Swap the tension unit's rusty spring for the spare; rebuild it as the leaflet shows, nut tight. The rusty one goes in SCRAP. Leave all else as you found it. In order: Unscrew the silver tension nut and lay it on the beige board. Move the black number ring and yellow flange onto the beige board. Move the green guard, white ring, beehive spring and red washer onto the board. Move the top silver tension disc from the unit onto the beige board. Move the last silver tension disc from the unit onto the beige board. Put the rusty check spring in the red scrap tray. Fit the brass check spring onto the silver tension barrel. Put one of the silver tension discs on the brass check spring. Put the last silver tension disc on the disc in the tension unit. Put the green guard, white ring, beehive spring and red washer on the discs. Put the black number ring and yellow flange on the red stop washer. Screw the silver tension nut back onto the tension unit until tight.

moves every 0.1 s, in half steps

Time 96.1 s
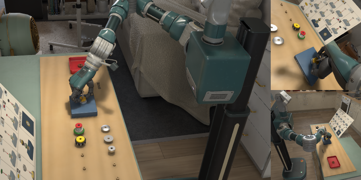C535 R460712526500600500426500433011t518529607i518564608m506545563r490542556l478542551e502640618

Rt500498500r500499500
Rt500497500i500502500
R502502498t500497500i500502500
Rt499495500i499506500m500500502r500500501l500499501
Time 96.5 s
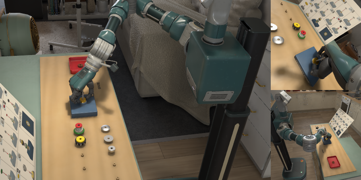C535 R460713526500600500426500433015t518525607i517566608m506545563r490541556l478542551e502640618

Rm500499506r500499502l500498504
Rt499498500r500499506l500499503
Rm500499510r500499504l501499506
R502498498m500500508r500500503
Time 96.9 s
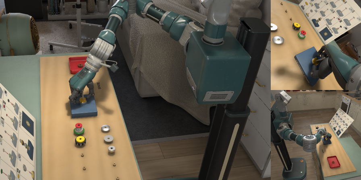C535 R460713526500600500426500433020t517522607i517571608m506543572r490540561l478540556e502640618

R502496498m500500505r500500502l501499504
R502482500m500500501r500500502l500500502
R502466500m500500499r500500502
R502440498r500500502l500500501
